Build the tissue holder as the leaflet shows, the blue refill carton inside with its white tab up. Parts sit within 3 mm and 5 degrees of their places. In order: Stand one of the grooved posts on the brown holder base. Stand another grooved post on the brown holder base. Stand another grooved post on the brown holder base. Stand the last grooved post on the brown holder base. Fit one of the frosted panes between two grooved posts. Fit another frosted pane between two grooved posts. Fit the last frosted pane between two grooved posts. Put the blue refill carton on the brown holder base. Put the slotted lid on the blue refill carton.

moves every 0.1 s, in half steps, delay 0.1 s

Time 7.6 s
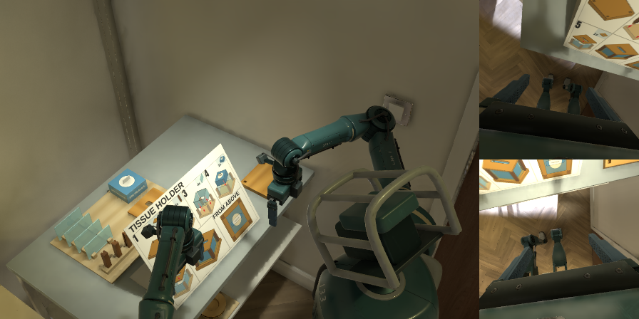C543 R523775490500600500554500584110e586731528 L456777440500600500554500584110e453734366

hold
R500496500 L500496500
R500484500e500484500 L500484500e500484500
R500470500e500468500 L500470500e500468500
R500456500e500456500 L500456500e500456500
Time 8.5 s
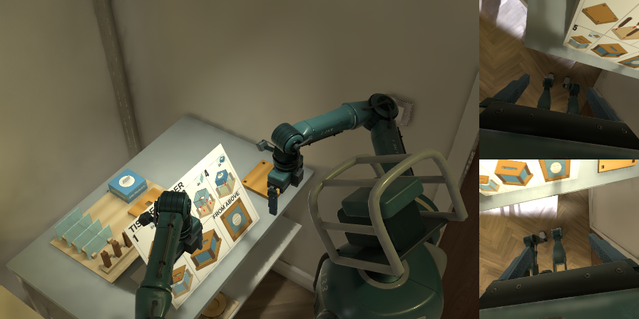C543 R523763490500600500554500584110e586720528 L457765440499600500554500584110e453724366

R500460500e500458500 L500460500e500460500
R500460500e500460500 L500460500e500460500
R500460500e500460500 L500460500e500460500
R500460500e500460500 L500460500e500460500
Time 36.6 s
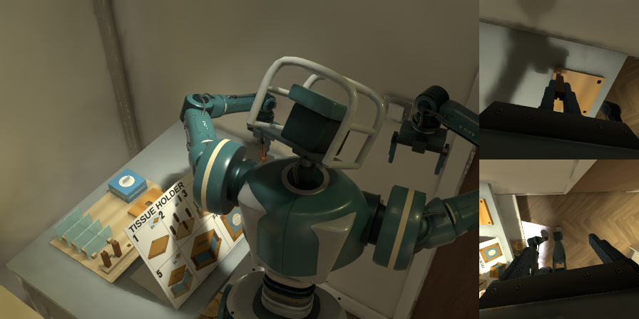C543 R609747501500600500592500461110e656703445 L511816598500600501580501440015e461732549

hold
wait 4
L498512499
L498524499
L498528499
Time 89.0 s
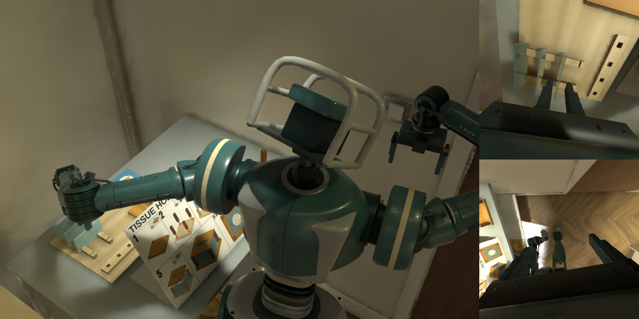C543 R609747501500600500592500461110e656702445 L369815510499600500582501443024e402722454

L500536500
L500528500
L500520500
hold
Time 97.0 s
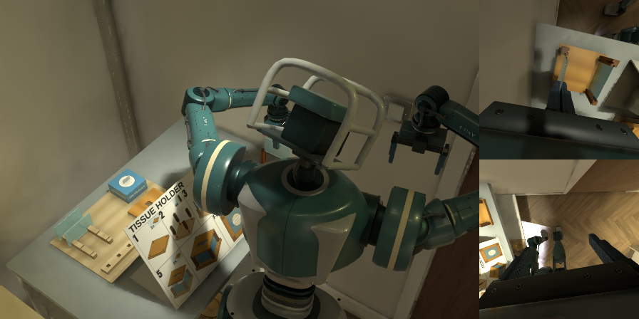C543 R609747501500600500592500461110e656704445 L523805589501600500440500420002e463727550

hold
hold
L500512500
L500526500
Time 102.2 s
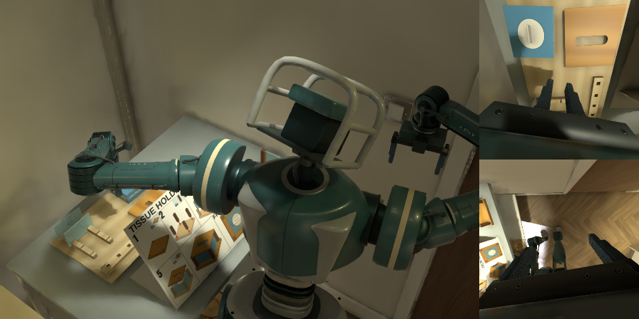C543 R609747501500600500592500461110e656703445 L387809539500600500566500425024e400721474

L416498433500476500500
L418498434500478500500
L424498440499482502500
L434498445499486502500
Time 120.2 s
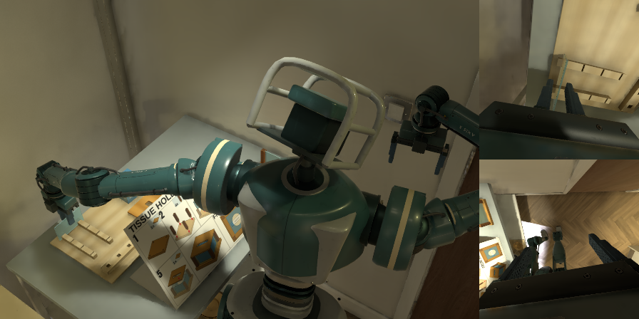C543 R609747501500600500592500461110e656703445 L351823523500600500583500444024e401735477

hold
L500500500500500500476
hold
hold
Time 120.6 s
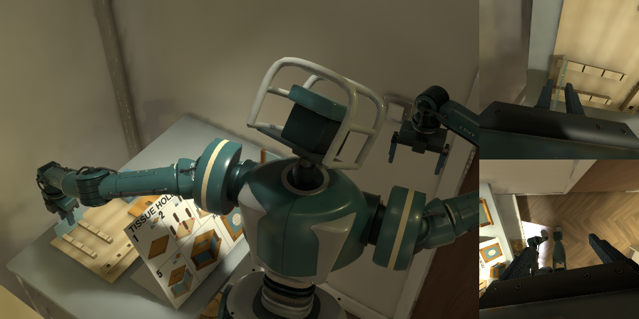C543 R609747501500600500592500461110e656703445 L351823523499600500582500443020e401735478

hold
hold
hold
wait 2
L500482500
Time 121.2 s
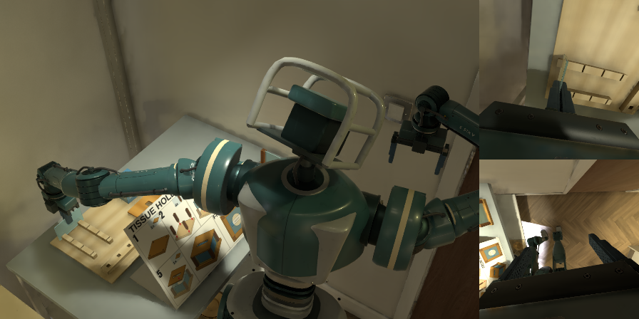C543 R609747501500600500592500461110e656703445 L351823523499600500582500443002e401735478

L500464500
L505444503
L513436509
L534446526
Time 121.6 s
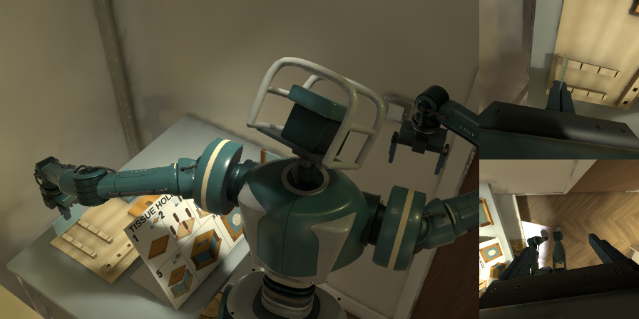C543 R609747501500600500592500461110e656703445 L351816523499600500583501444002e400731475

L555464542
L573478558
L581484565499500497500
L586488568
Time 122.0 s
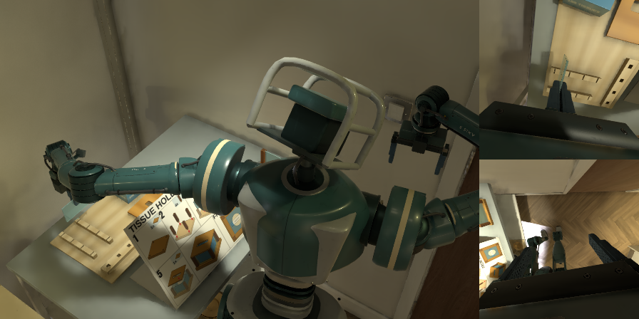C543 R609747501500600500592499461110e656703445 L361807532499600500583501444002e400725473

L588488569
L588488569500502500500
L586488568
L586488568
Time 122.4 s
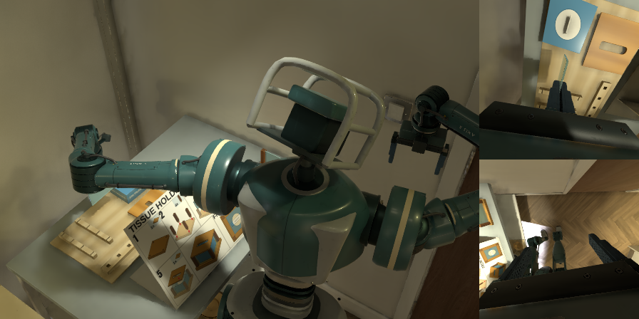C543 R609747501500600500592499461110e656703445 L379805546500600500582500443002e400723479

L585490565
L589488563
L592488560501502498500
L594488554
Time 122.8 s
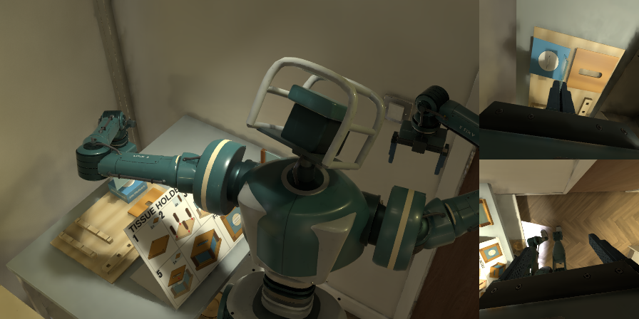C543 R609747501501600500592499461110e656703445 L398802561500600500582500443002e402723490

L596488550
L598488545
L600488542500502500500
L603486536
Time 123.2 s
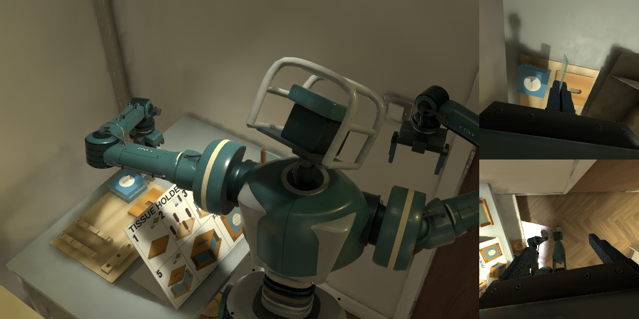C543 R609747501500600500592499461110e656703445 L418800572500600500582500442002e405723501

L606486531
L607488525e528496552
Re500498500 L606488520e532490554
L606488515501502498500
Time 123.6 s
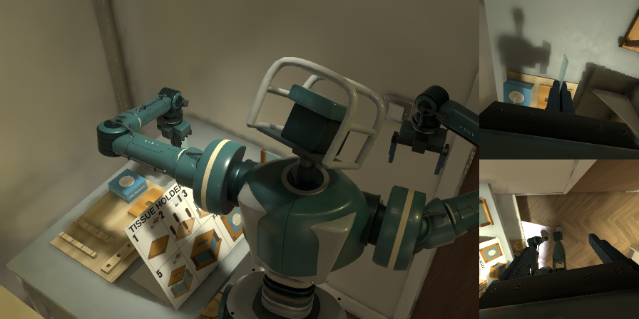C543 R609746501501600500592499461110e656703445 L440797579500600500581500442002e410723512

L609486514
L609490510
L610490508
L610488508
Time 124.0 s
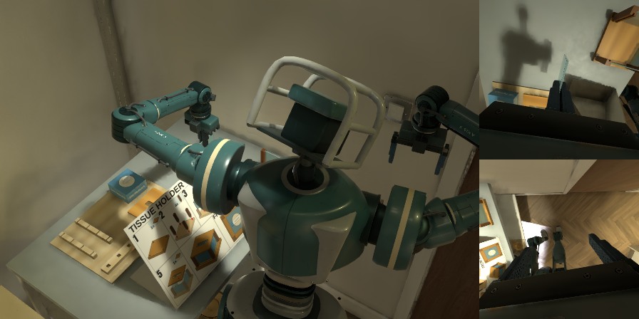C543 R609747501500600500592500460110e656703445 L463794582500600500581500441002e418722524

L609486510500502500500
L607488509
L605492508e572494551
L590508506e565498543
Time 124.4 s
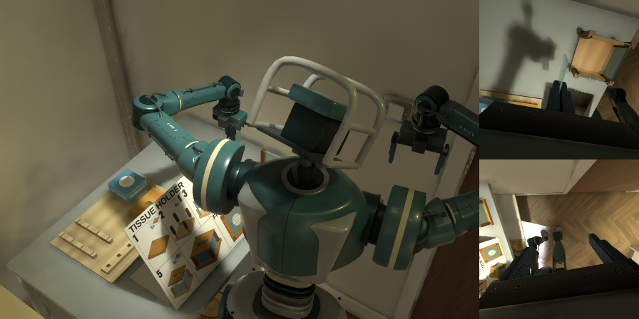C543 R609747501501600500592499461110e656703445 L486792584500600500580500440002e431721536

L574524507e557504534
L546542503
L524546502
L508540502
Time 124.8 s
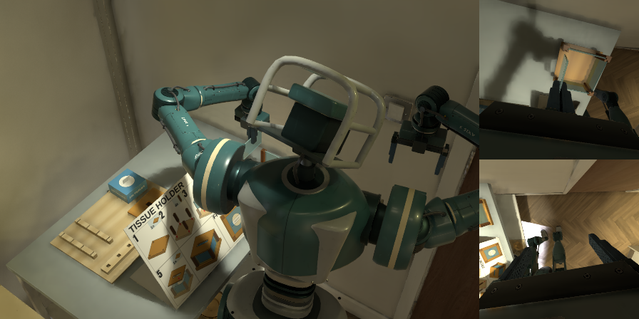C543 R609747501500600500592500461110e656703445 L502796585500600500580500440002e443722543

L502526501
L500512500
hold
L500500500
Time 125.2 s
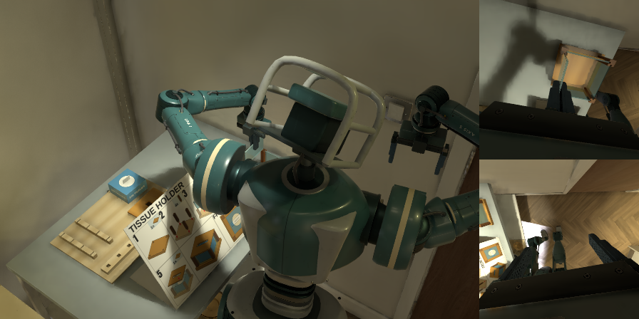C543 R609747501500600500592500461110e656703445 L503802586500600500580500440002e445725544

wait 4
L499504502
L501508503
L501508503
L500506500
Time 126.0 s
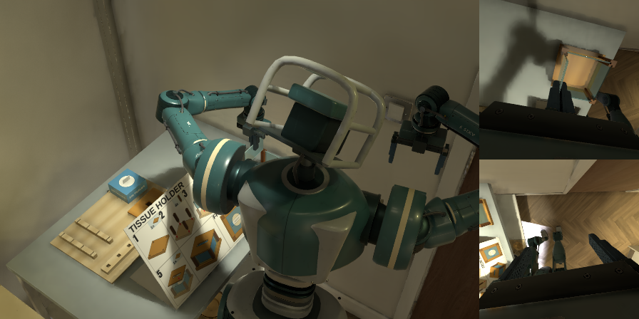C543 R609747501500600500592500461110e656703445 L503803586500600500580500440002e445725544

hold
hold
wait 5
L500502500
L500506500
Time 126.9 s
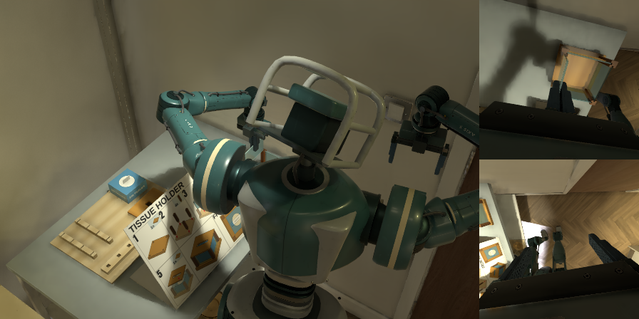C543 R609747501500600500592500461110e656703445 L503804586500600500580500440002e445726544

L500510500
L500508500
L500504500
hold
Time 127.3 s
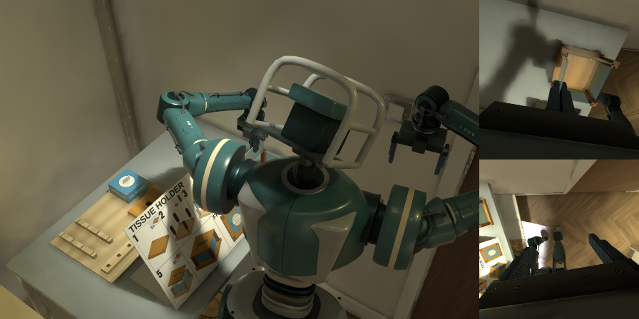C543 R609747501500600500592500461110e656703445 L503805586500600500580500440002e445726544

hold
L500512500
L500526500
L501538498
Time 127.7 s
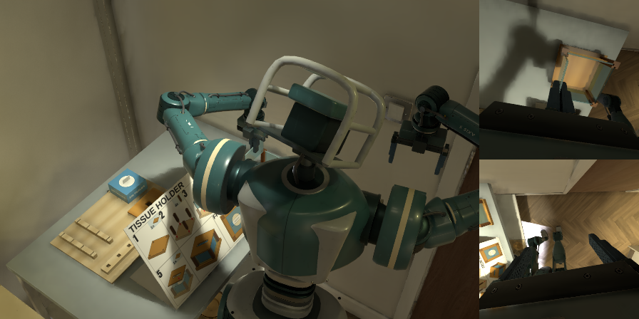C543 R609747501500600500592500461110e656703445 L503806586500600500580500440002e445727544

L499544497
L498544499
L498542499
L500532500e510508503
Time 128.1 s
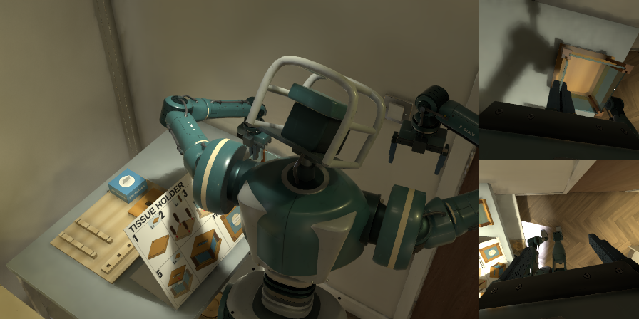C543 R609747501500600500592500461110e656703445 L503815586500600500580500440002e447731544

L500522500
L500514500
L498512499
L500508500
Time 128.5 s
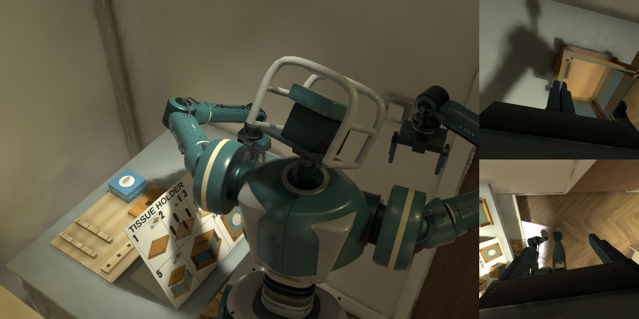C543 R609747501500600500592500460110e656703445 L503821586500600500580500440002e449733545

hold
hold
L500502500500500500522
hold
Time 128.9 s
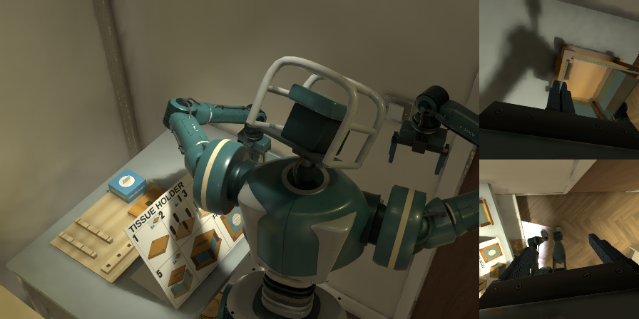C543 R609747501500600500592500461110e656703445 L503821586499600500580501440002e449733545

hold
hold
hold
hold
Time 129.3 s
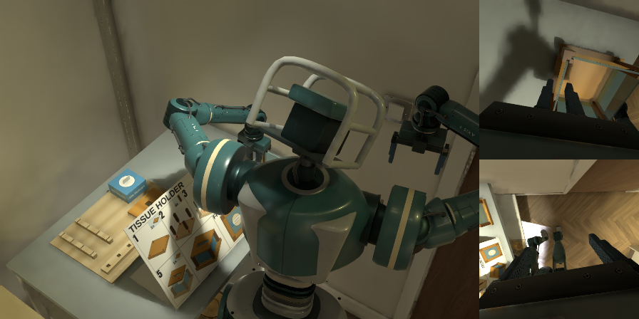C543 R609747501500600500592500461110e656703445 L503822586499600500580501440024e449733545

L500492500
L500476500
L497460501
L490452501
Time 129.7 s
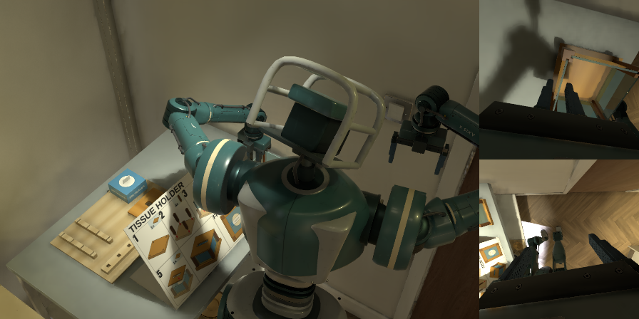C543 R609747501500600500592500461110e656703445 L503820586500600500580501440024e449732545

L471460502
L446476507
L419492510
L402496512e444488469
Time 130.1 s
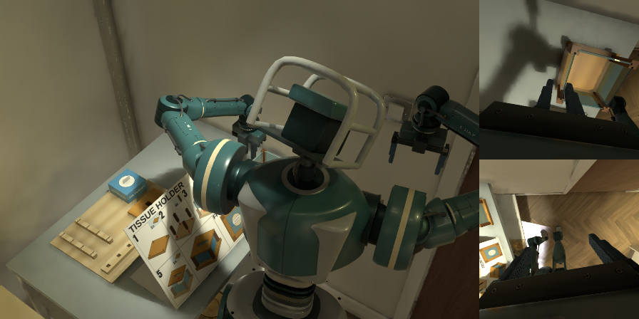C543 R609747501500600500592500461110e656703445 L496812586500600500580501440024e442729542

L392498513
L390496513
L389498510500502500500
L389496507
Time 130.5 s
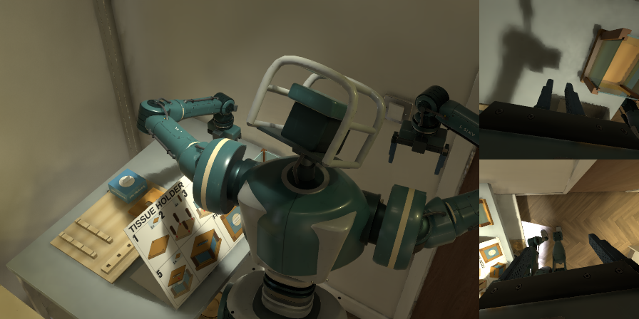C543 R609747501500600500592500461110e656703445 L474811588500600500580500440024e430727535

L390496501
L391496495
L389496489
L390496485
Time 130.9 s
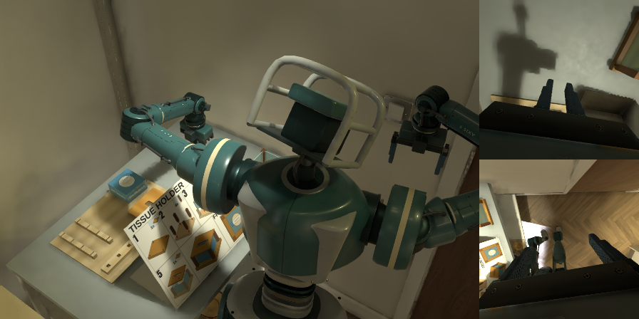C543 R609747501500600500592500461110e656703445 L451810588500600500580500439024e421726526

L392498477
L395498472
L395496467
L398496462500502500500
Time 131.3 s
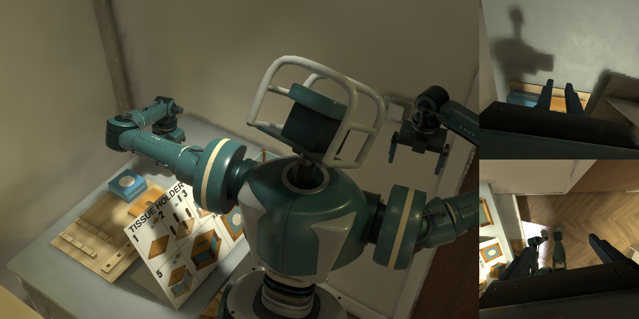C543 R609747501500600500592500460110e656703445 L428809584500600500580500439024e413725516

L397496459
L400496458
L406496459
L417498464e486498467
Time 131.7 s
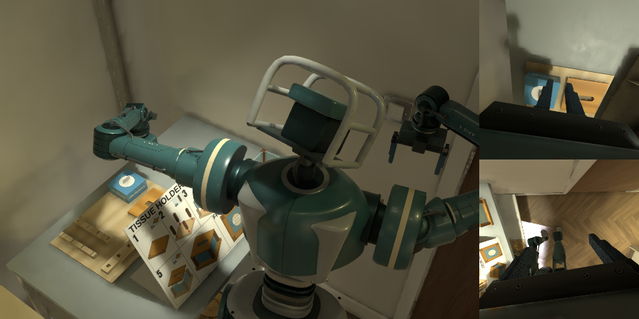C543 R609747501500600500592500461110e656703445 L406809575500600500579500439024e407723506

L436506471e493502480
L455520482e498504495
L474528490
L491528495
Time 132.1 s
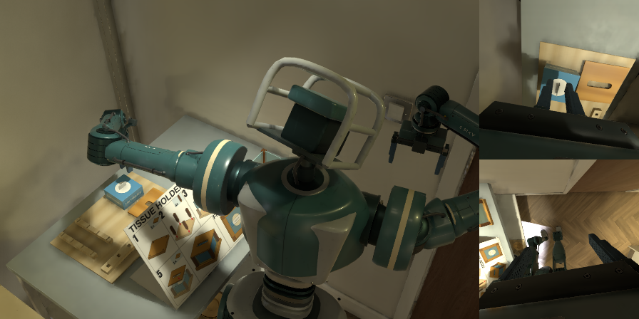C543 R609746501500600500592500461110e656703445 L392810569500600500579500439024e405723502

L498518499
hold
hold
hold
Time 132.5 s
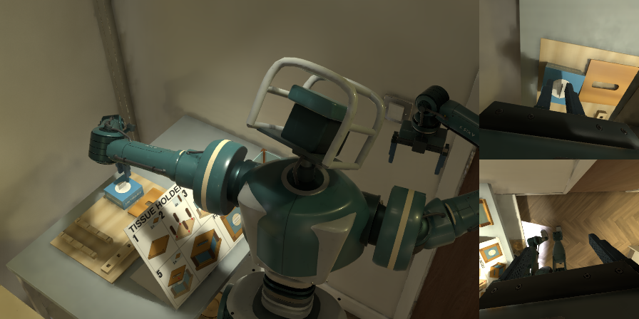C543 R609747501500600500592500461110e656703445 L391814568500600500579500439024e406724504

hold
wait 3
L496496486
L492492473500502500500
L489494466
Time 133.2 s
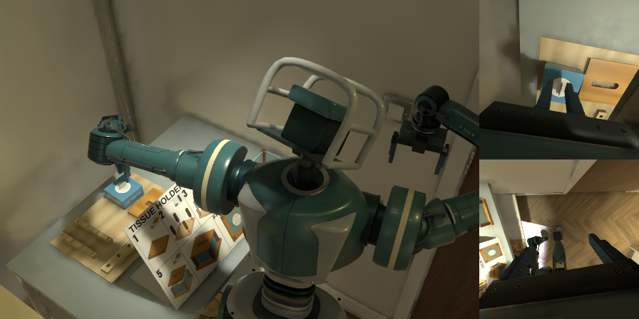C543 R609747501500600500592500461110e656703445 L391814566500600500579500439024e405723503

L490500469500502500500
L494510478500502500500
L497514489
L499510497
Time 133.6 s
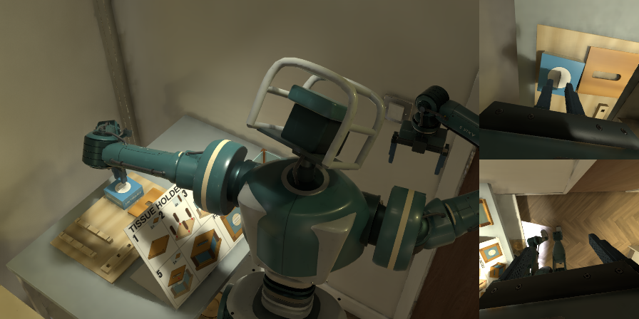C543 R609747501500600500592500461110e656703445 L389814561500600500578500437024e404722497

hold
hold
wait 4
L500510500
L500520500
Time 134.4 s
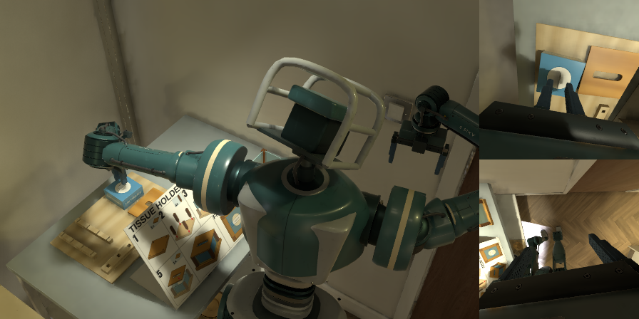C543 R609747501500600500592500461110e656703445 L389815561500600500578500437024e404722498

L500526500
L500528500
L500522500
L500514500
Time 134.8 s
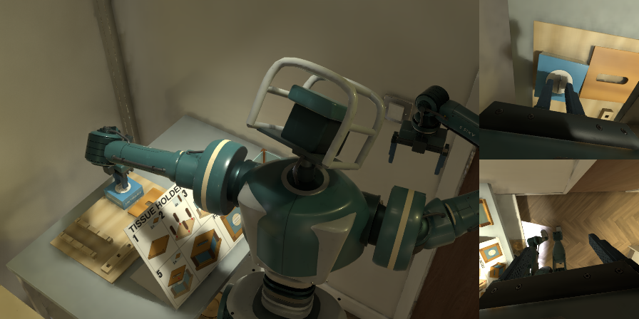C543 R609747501500600500592500461110e656703445 L389821561500600500578500437024e405723501

L500506500
hold
hold
L500500500500500500476
hold
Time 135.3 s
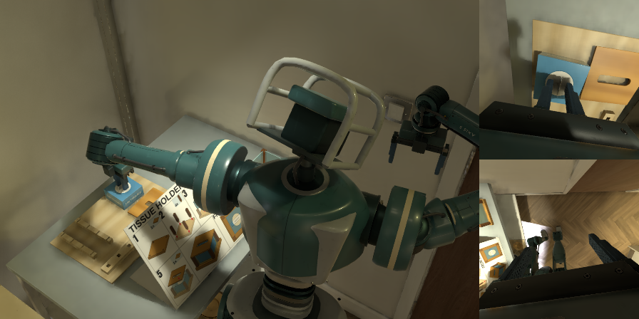C543 R609747501500600500592500461110e656703445 L389822561500600500578500437024e405723502

hold
hold
hold
hold
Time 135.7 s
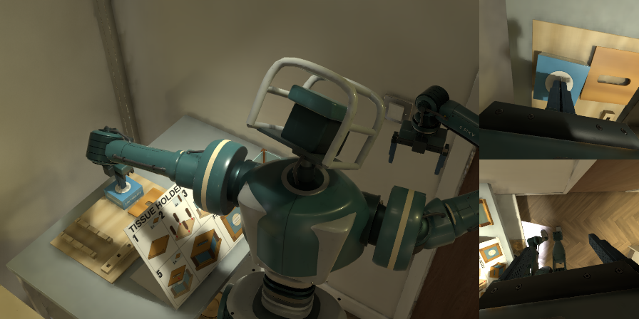C543 R609747501500600500592500461110e656703445 L389822561500600500578500437001e405723502

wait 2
L500484500
L502466501
L508454502
L521452507
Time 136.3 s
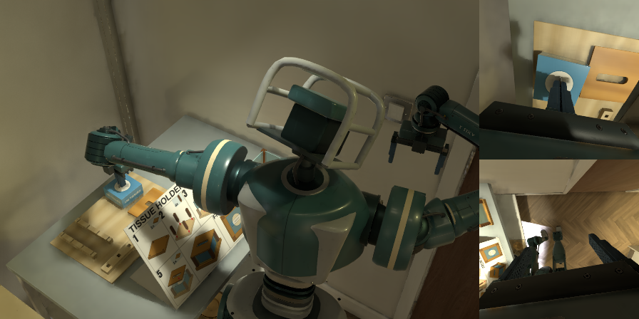C543 R609747501500600500592500461110e656703445 L389819561500600500578500437001e404722500

L545462518
L570472527
L590476531
L597476535
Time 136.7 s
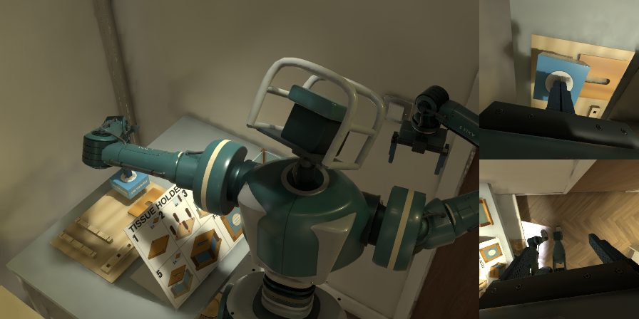C543 R609747501500600500592499461110e656703445 L398810564500600500578500437001e404721497

L601476537
L601476535500498500500
L601476533
L602476531
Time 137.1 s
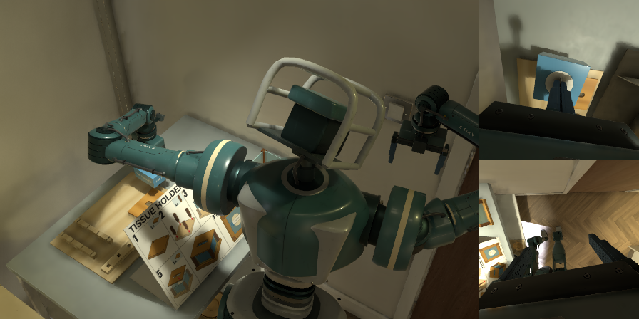C543 R609747501500600500592499461110e656703445 L418805572500600500578501438001e406722503

L601474528
L601474524
L604474519
L606476515
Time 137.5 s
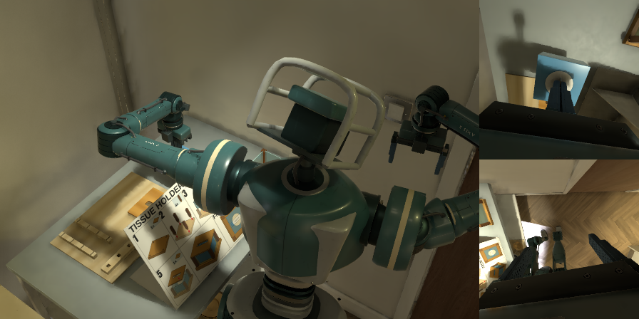C543 R609747501501600500592499461110e656703445 L440800578499600500579501438001e410725512

L606476511500498500500e534502551
L606476506e538496551
L606474502
L607474497
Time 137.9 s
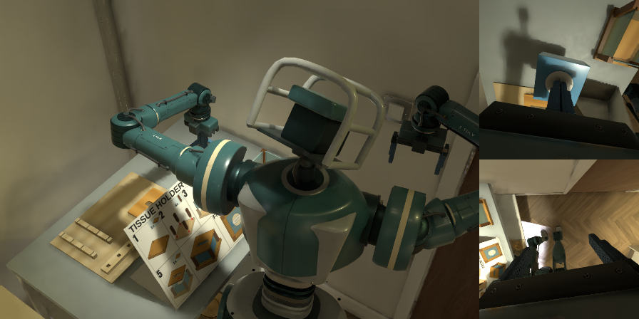C543 R609747501501600500592499461110e656703445 L462795581499600501579501439001e417725522

L604474494
L604476489
L605476487501498498500
L604476489
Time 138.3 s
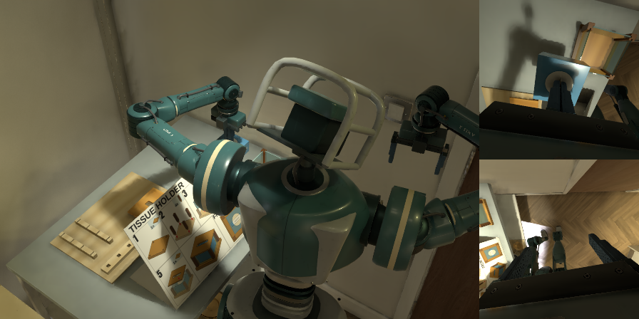C543 R609747501501600500592499461110e656703445 L485789580499600501579501439001e427726533

L602484490e567498544
L595496489e569500540
L577522490e560508531
L555546492500500500500e547520522
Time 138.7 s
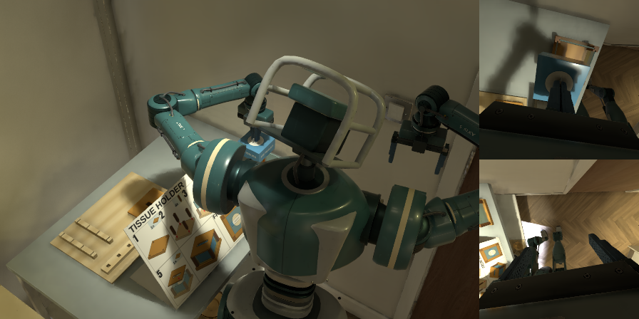C543 R609746501501600500592500461110e656703445 L506786578499600501580501440001e441726542

L530556496e530522512
L513552498e518522505
L503538499e506514501
L500526500
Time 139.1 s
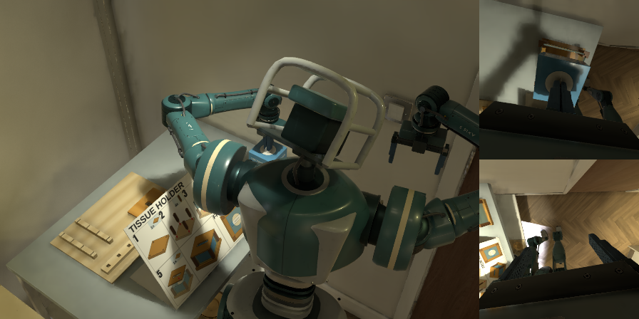C543 R609746501500600500592500461110e656703445 L514796577499600501580501440001e448730545

hold
L500502500
hold
hold
L500500500
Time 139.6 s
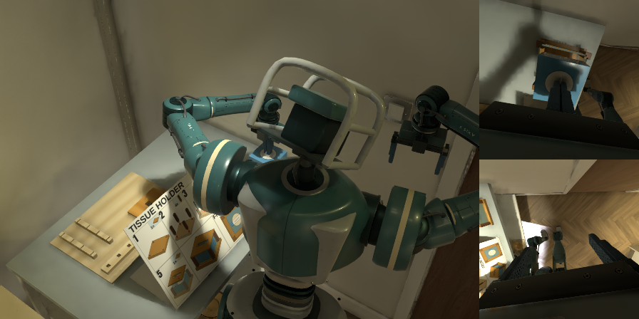C543 R609747501500600500592500461110e656703445 L514800577499600501580501440001e448731545

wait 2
L500508500
L500520500
L500532500
L500540500
L500544500
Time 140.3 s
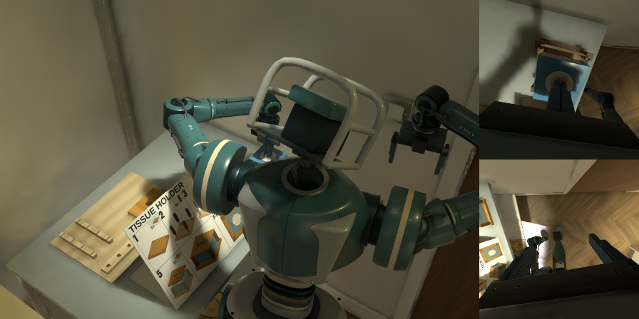C543 R609747501500600500592500461110e656703445 L514804577499600501580501440001e448733545

L500546500
L500546500
L500542500
L500532500
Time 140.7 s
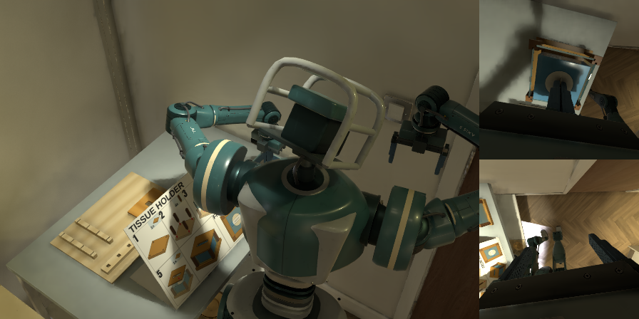C543 R609747501500600500592500461110e656703445 L514814577499600501580501440001e450737545

L498524499
L500516500500498500500
L500512500
hold
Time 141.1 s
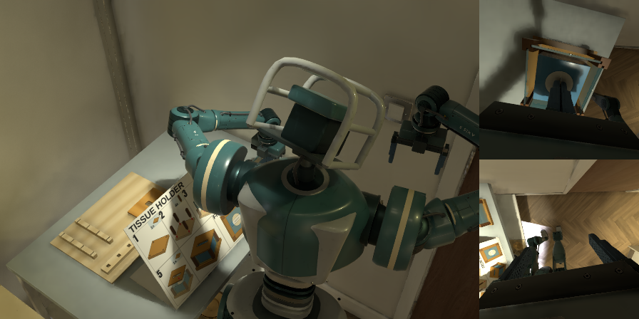C543 R609747501500600500592500461110e656703445 L514819577499600501580501440001e451740544

hold
hold
L500500500500500500523
hold
hold
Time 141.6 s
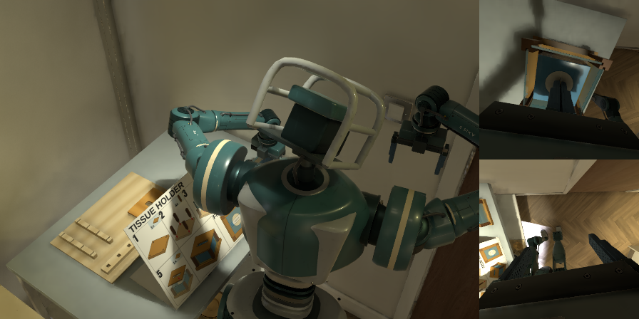C543 R609747501500600500592500461110e656703445 L514820577499600501580501440004e451740544

hold
hold
hold
L500498500
L500488500
